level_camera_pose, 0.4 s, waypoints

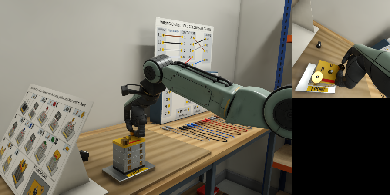R -35 276 769, 0 100 0, -43 0 90, 17, tips 22 31 129, 23 81 130, 8 53 88, -13 49 78. Base. Camera 399, 0 19 98, 100 -2 0
R491569442500600500457500590017t500500500i500500500m500500500r500500500 B500500500

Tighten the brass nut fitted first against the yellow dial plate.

R491568442500600500457500590017m500499501r500500502
